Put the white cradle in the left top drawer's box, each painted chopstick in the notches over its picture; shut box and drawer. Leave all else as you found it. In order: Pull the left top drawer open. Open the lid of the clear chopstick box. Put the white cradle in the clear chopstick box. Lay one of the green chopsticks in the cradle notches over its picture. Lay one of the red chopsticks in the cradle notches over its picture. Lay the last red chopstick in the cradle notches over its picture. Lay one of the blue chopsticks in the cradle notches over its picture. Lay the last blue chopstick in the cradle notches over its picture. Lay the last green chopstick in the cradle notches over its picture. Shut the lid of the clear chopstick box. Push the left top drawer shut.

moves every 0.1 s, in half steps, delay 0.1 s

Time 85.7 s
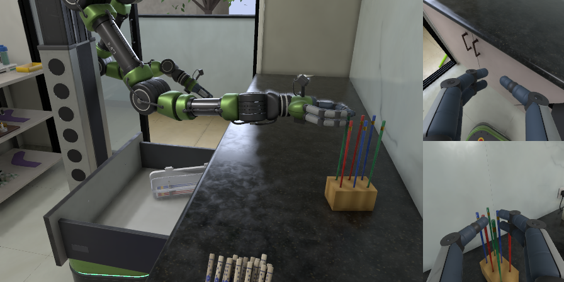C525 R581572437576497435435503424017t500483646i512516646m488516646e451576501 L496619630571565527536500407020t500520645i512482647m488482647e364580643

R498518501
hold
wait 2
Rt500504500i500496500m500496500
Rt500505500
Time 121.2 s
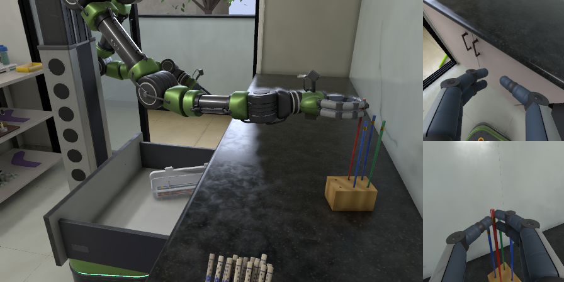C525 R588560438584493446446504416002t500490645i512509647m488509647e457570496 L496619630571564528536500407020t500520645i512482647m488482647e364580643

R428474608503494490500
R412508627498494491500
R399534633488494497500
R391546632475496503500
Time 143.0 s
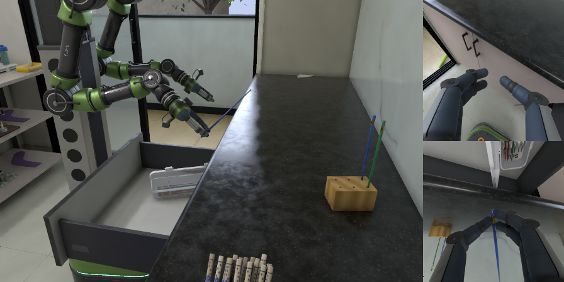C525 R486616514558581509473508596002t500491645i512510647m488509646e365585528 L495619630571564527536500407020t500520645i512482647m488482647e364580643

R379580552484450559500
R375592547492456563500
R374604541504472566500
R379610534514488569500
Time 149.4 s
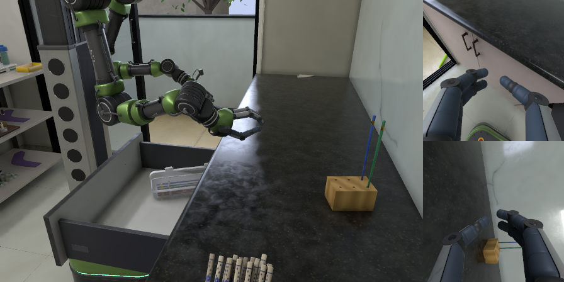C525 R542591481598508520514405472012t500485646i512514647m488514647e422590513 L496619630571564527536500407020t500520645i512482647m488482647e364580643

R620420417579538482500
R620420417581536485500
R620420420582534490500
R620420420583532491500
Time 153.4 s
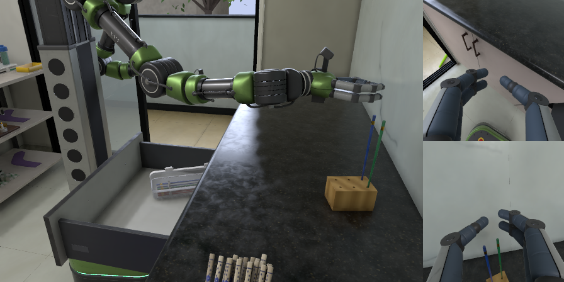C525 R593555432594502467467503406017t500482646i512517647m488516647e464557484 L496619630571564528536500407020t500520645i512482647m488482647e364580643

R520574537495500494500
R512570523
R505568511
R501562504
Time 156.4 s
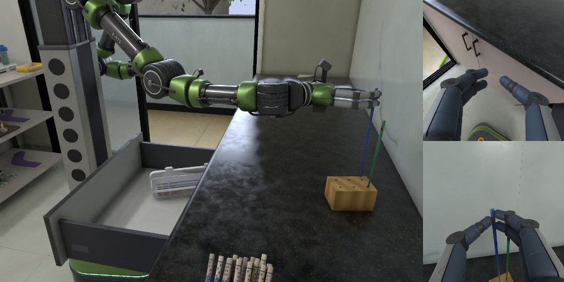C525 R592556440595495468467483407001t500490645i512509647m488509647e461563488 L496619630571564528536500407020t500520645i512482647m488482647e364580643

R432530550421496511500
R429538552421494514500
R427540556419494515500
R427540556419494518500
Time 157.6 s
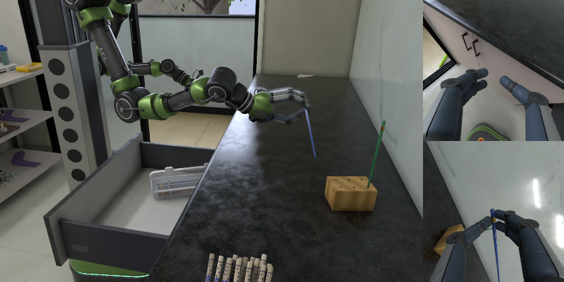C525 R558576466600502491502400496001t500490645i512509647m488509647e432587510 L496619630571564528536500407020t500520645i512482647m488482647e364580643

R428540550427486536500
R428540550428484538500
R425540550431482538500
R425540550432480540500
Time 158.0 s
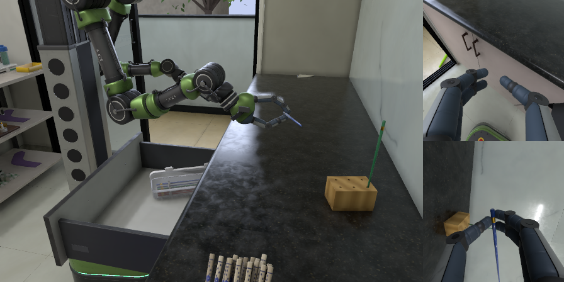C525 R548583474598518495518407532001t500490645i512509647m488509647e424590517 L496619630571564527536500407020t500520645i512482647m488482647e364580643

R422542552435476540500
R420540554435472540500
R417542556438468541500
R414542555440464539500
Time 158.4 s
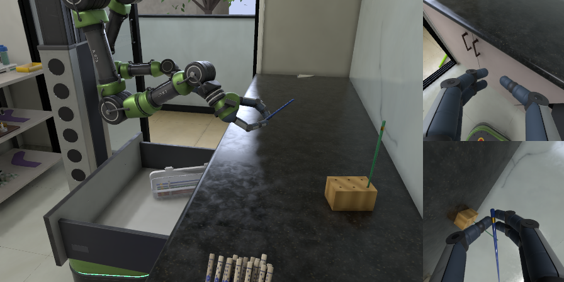C525 R536590482592538498530431566001t500490645i512509647m488509647e414592523 L496619630571565527536500407020t500520645i512482647m488482647e364580643

R411546558442458540500
R409548559445454540500
R406550561448450538500
R403550561451446538500
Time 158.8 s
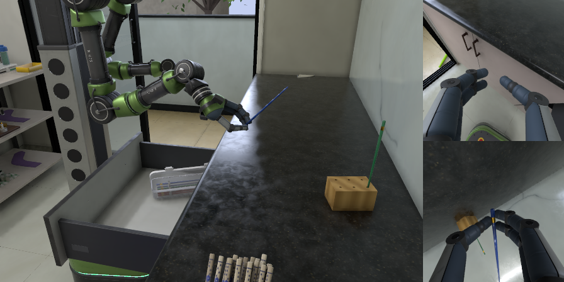C525 R521598492581558503523464590001t500490645i512509647m488509647e401593527 L496619630571565527536500407020t500520645i512482647m488482647e364580643

R399552562454442536500
R396552561459440535500
R389556562463438534500
R385558562466434535500
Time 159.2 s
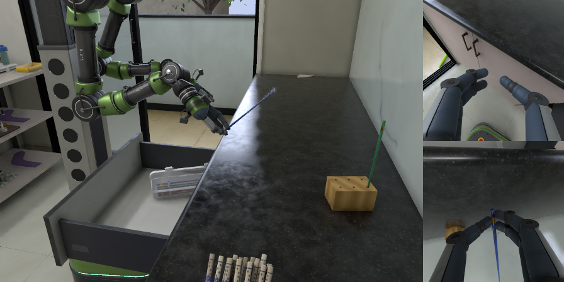C525 R505607502566575509497491599001t500490645i512509647m488509647e385591530 L496619630571564527536500407020t500520645i512482647m488482647e364580643

R376564564472432533500
R370570566478434534500
R366580564488442534500
R368590560497454537500
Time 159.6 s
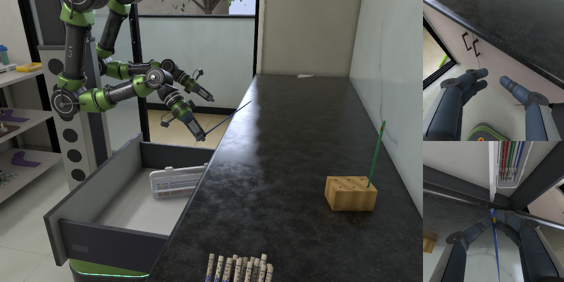C525 R484618513545588517461502592001t500490645i512509647m488509647e366585531 L495619630571564527536500407020t500520645i512482647m488482647e364580643

R373602553509472543500
R379612544514492549500
R385620532517512557500
R395620522515528561500
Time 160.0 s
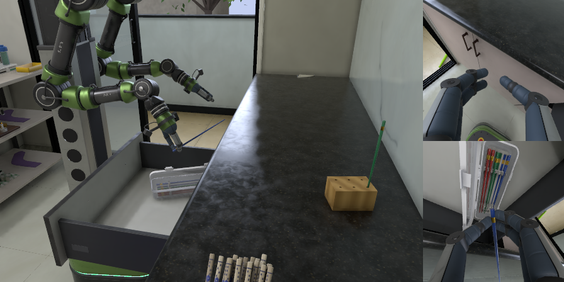C525 R463635521519595526449487585001t500490645i512509647m488509647e357581531 L495619630571564527536500407020t500520645i512482647m488482647e364580643

R415616513509538563500
R439608508501540559500
R478588507498532544500
R508566507497518530500
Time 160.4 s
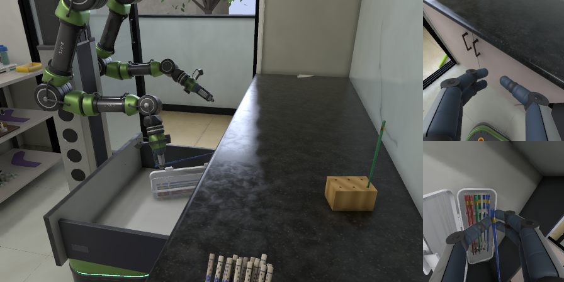C525 R448654524493595529474470592001t500490645i512509647m488509647e364585528 L495619630571564527536500407020t500520645i512482647m488482647e364580643

R519540506498508514500
hold
hold
hold
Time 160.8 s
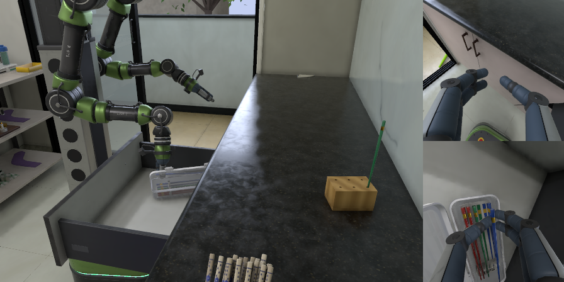C525 R450661525485595529482469593001t500490645i512509647m488509647e370587527 L496619630571565527536500407020t500520645i512482647m488482647e364580643

hold
hold
hold
R500500497
R502502496
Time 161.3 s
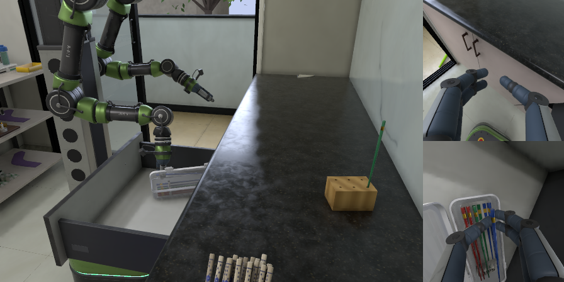C525 R450661524486595529482469593001t500490645i512509647m488509647e370587527 L495619630571564527536500407020t500520645i512482647m488482647e364580643

hold
hold
hold
R500514500500500503500
R500526500499500506500
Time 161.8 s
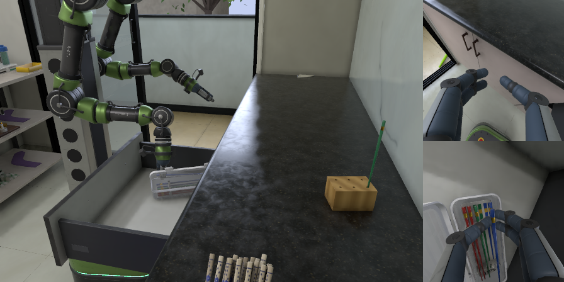C525 R451661524486595529482469593001t500490645i512509647m488509647e371587527 L495619630571564527536500407020t500520645i512482647m488482647e364580643

R500536500498500507500
R500534500
hold
hold
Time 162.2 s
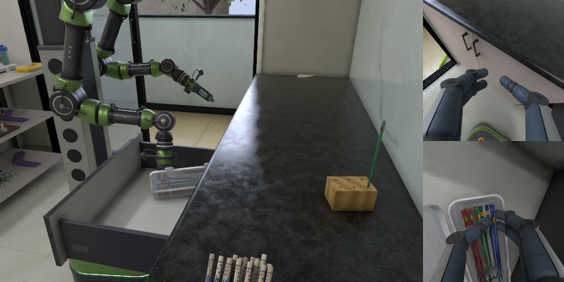C525 R451667524483594528483469594001t500490645i512509647m488509647e374588527 L495619630571564527536500407020t500520645i512482647m488482647e364580643

R498504501
hold
hold
hold
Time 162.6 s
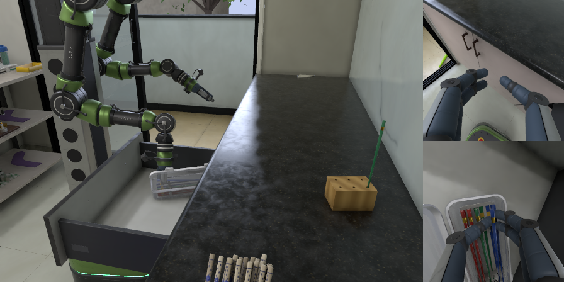C525 R451668524483595527483470594001t500490645i512509647m488509647e374588527 L495619630571564527536500407020t500520645i512482647m488482647e364580643

Rt500504498i500496498m500496498
Rt500501500i500499500m500499500
Rt500499500i500502500m500502500
Rt500497500i500503500m500503500
Rt500496500i500504500m500504500
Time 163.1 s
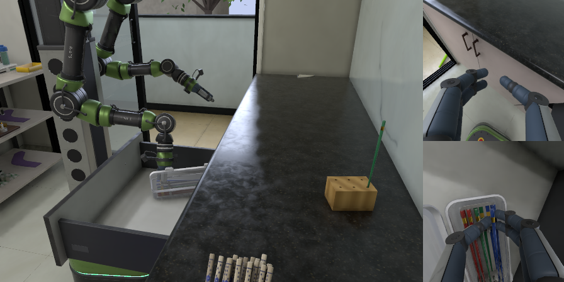C525 R451668524483595527483470594005t500488646i512511647m488511647e374588527 L495619630571564527536500407020t500520645i512482647m488482647e364580643

hold
Rt500498500i500503500m500503500
hold
hold
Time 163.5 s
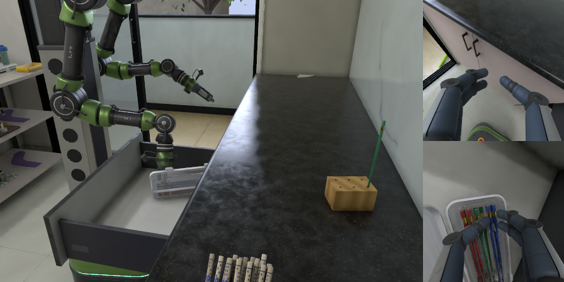C525 R451668524483595527483470594012t500485646i512514647m488514647e374588527 L495619630571564527536500407020t500520645i512482647m488482647e364580643

hold
R502488499
R502468496
R511440495504504499500
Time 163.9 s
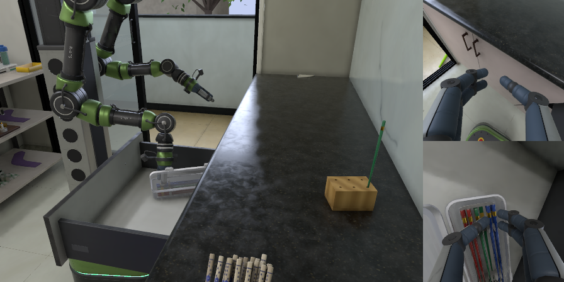C525 R451666524483595527483470594012t500485646i512515647m488514647e374588527 L495619630571564527536500407020t500520645i512482647m488482647e364580643

R522412496508514497500i500499500
R540398503514530492500
R561398512522550489500
R579406519529566486500
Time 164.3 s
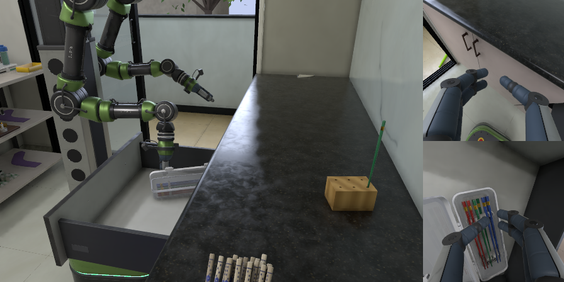C525 R456651524491593535495464593012t500485646i512514647m488514647e375589529 L495619630571564527536500407020t500520645i512482647m488482647e364580643

R592412517533574484500
R599414507534578482500
R607412494535578480500
R612410477534576475500
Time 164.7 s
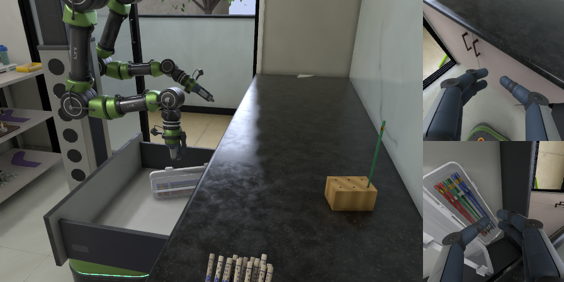C525 R473637527518584550528446580012t500485646i512514647m488515647e384591530 L496619630571564527536500407020t500520645i512482647m488482647e364580643

R620410461533572471500
R626414445531568465500
R628420431529562459500
R628426421527558455500
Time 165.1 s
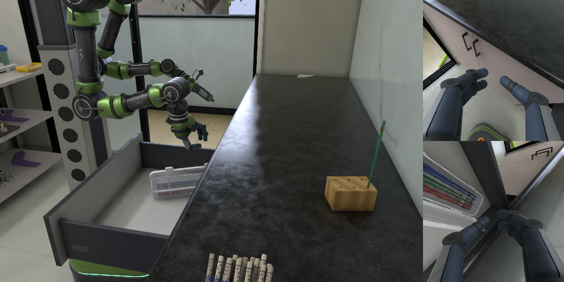C525 R494622519553569550543427554012t500485646i512514647m488515647e394593530 L496619630571564527536500407020t500520645i512482647m488482647e364580643

R626430415525554452500
R625432411525550452500
R623434407528548450500
R622432406533546451500
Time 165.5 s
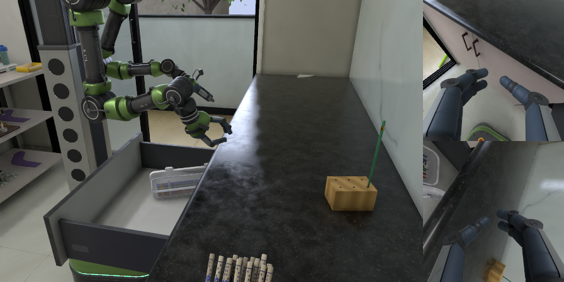C525 R515611505581544539534411530012t500485646i512514647m488515647e403593527 L496619630571564527536500407020t500520645i512482647m488482647e364580643

R621432404539546452500
R618430404546546454500
R616430405554546455500
R613428407562544459500
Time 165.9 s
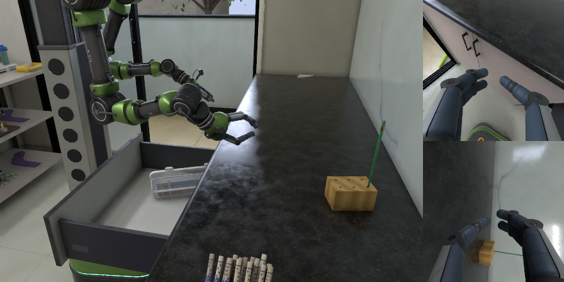C525 R536599488597513523513401501012t500485646i512514647m488515647e412593520 L496619630571564527536500407020t500520645i512482647m488482647e364580643

R611430408568540465500
R607430409572536470500
R607432412577532473500
R605432413579530476500
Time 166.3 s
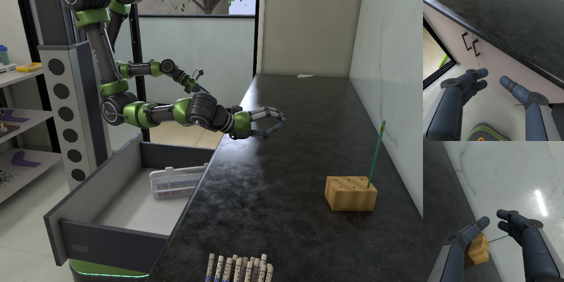C525 R554587473599489501491408461012t500485646i512514647m488515647e425589512 L496619630571565527536500407020t500520645i512482647m488482647e364580643

R606432415581528478500
R608430414580528481500
R609426412581526482500
R611424411581528485500
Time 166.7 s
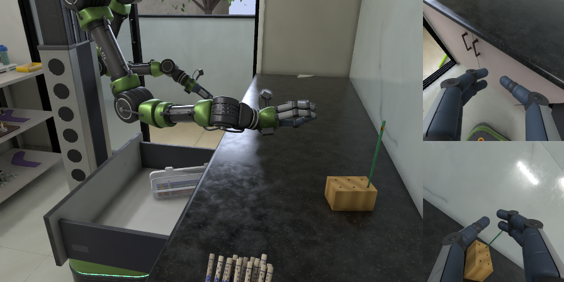C525 R574574455596483476471441425012t500485646i512514647m488515647e440582503 L496619630571564527536500407020t500520645i512482647m488482647e364580643

R611420408581528485500
R608420411579530486500
R602420413575530487500
R587428426566528489500
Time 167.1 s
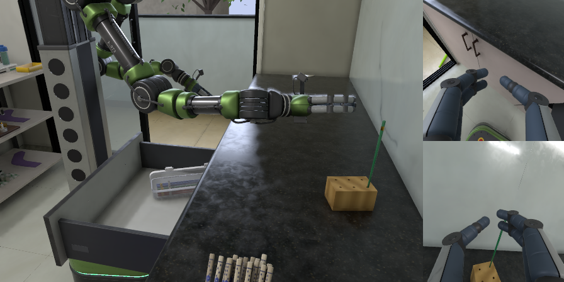C525 R590563441590489457456476414012t500485646i512514647m488515647e457569494 L496619630571564527536500407020t500520645i512482647m488482647e364580643

R566442442553524491500
R542460462535518494500
R521476482
hold
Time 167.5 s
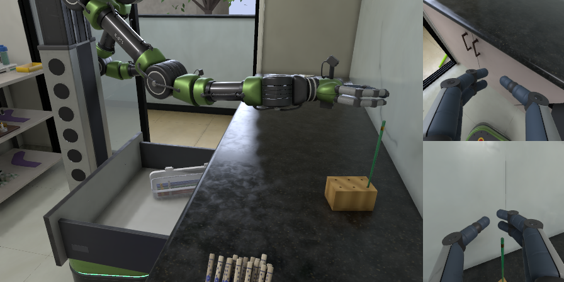C525 R599555433584498445445499416012t500485646i512514647m488515647e466559491 L496619630571564527536500407020t500520645i512482647m488482647e364580643

hold
R498498504500500500500
hold
R498500501t500498500i500503500m500502500
R496514491
R493530480500500497500t500498500
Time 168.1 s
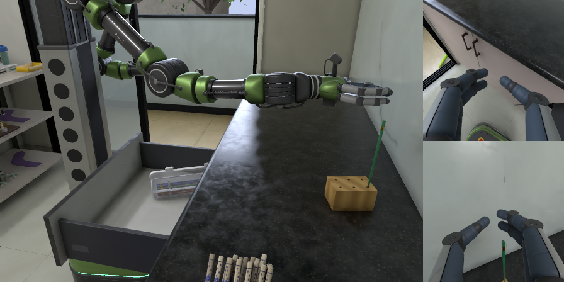C525 R599556433584498445445500416014t500484646i512515647m488515647e467558491 L496619630571564527536500407020t500520645i512482647m488482647e364580643

R492548476
R495560479
R497564485
R497564492
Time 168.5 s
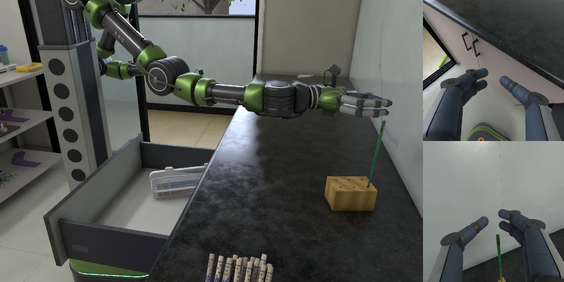C525 R598564429584497445445501416017t500483646i512517647m488516647e468556488 L496619630571564527536500407020t500520645i512482647m488482647e364580643

R499560498
R500552500
R498536501
hold
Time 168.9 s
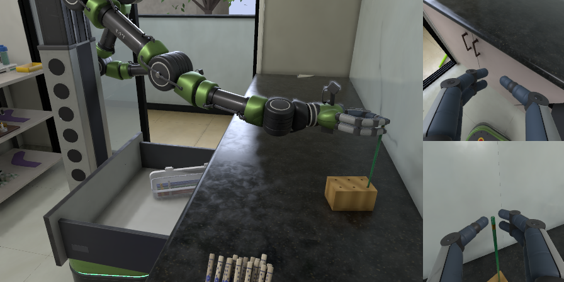C525 R599574428584497445445501416017t500483646i512517647m488516647e471550486 L496619630571564527536500407020t500520645i512482647m488482647e364580643

hold
hold
hold
hold
hold
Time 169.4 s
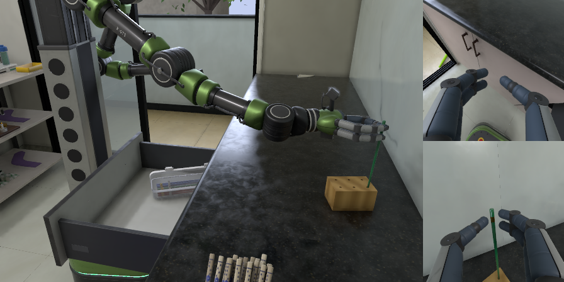C525 R599575428584497445445501416016t500483646i512517647m488516647e471550486 L496619630571564528536500407020t500520645i512482647m488482647e364580643

Rt500506500i500494500m500494500
hold
Rt500506500i500494500m500494500
Rt500506500i500493500m500494500
Rt500506500i500494500m500494500
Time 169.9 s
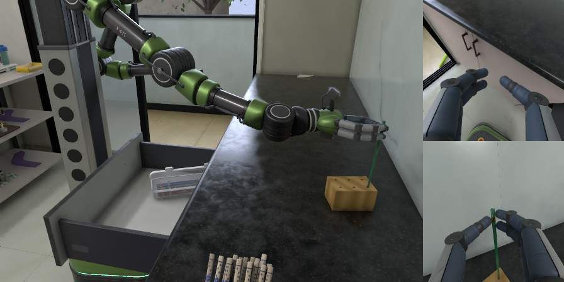C525 R599575428584497445445501416004t500489646i512511648m488510647e471550486 L496619630571564528536500407020t500520645i512482647m488482647e364580643

Rt500502499i500498499m500498499
Rt500504498i500497498m500497498
hold
hold
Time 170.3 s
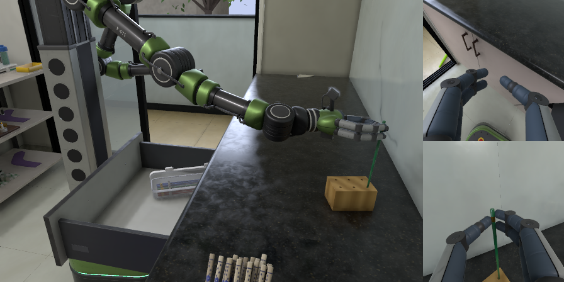C525 R599575428584497445445501416003t500490646i512510647m488509647e471550486 L496619630571564528536500407020t500520645i512482647m488482647e364580643

hold
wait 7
R498476504t500505498i500496498
R495450504t500508496i500493497m500494498
R495412504t500509495i500492497m500493497
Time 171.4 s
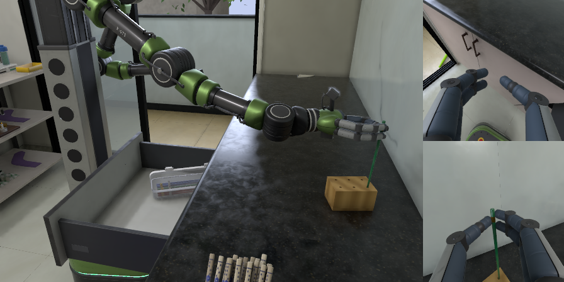C525 R599573428584497445445500416002t500490646i512510647m488509647e470552487 L496619630571565528536500407020t500520645i512482647m488482647e364580643

R490390507496500501500t500509496
R482400526480500503500m500493497
R470432547460500510500i500492497
R459480562442502515500
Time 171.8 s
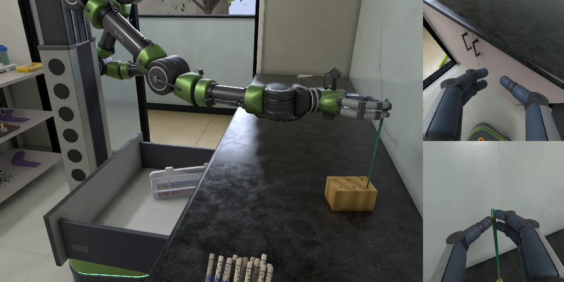C525 R597558431584494446446492416001t500491645i512509647m488509647e465560490 L496619630571564528536500407020t500520645i512482647m488482647e364580643

R454512566428502520500
R452532563422502522500
R453538557421502524500
R455538550422504525500
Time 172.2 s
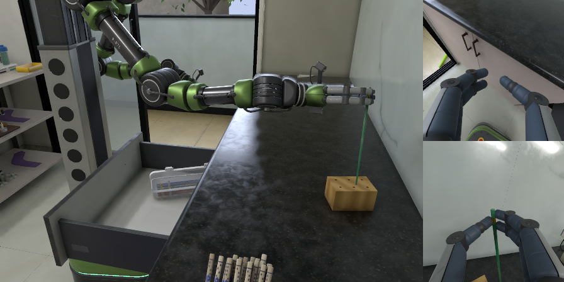C525 R590560440584484449447458426001t500491645i512509647m488509647e457571497 L496619630571565528536500407020t500520645i512482647m488482647e364580643

R456536545421504528500
R458534541422504530500
R458534538422504530500
R459534535424504531500
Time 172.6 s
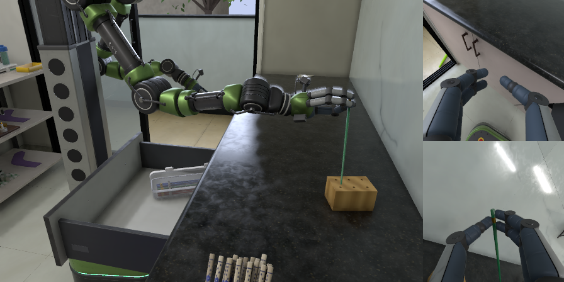C525 R584566448587477456456423454001t500491645i512509647m488509647e450577503 L496619630571564527536500407020t500520645i512482647m488482647e364580643

R458534534424504531500
R458532534424502531500
R455532533425502533500
R455532533425502533500
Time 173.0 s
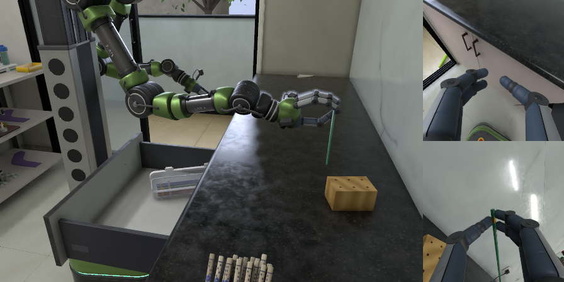C525 R577572453590475466471405492001t500491645i512509647m488509647e443582508 L496619630571564527536500407020t500520645i512482647m488482647e364580643

R452532533426502534500
R452532535424502536500
R449530535426502537500
R447530536426500537500
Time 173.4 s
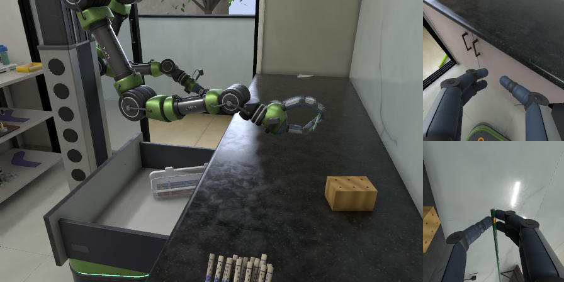C525 R570578459595481475490406533001t500491645i512509647m488509647e436586513 L496619630571564527536500407020t500520645i512482647m488482647e364580643

R444530539427500536500
R441530541427500539500
R441528538431500538500
R457518529450500527500
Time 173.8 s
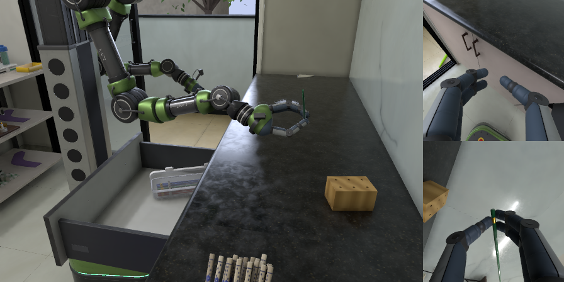C525 R561583465598493480508428569001t500491645i512509647m488509647e427590518 L496619630571564527536500407020t500520645i512482647m488482647e364580643

hold
hold
hold
R497500500500500500500
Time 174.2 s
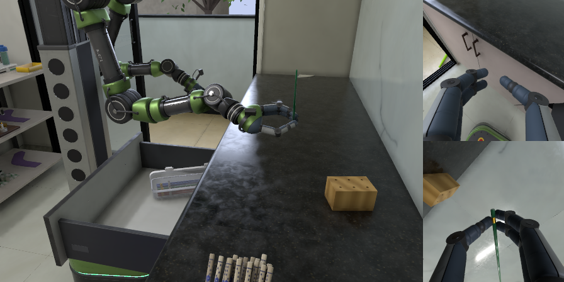C525 R557585468598498481514441580001t500491645i512509647m488509647e424591519 L496619630571565527536500407020t500520645i512482647m488482647e364580643

hold
hold
R475506516478498514500
R452516533456498528500
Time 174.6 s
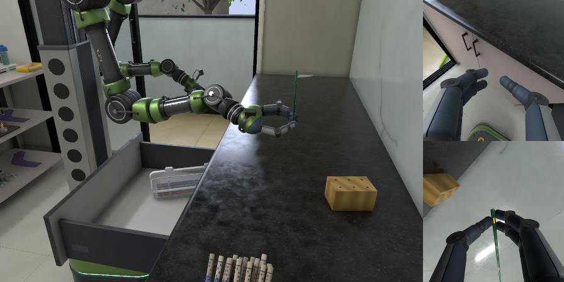C525 R556586468598499482515443581001t500491645i512509647m488509647e423591520 L496619630571565527536500407020t500520645i512482647m488482647e364580643

R430524546437496539500
R419526552432496542500
R413526557430494544500
R406526561432492545500
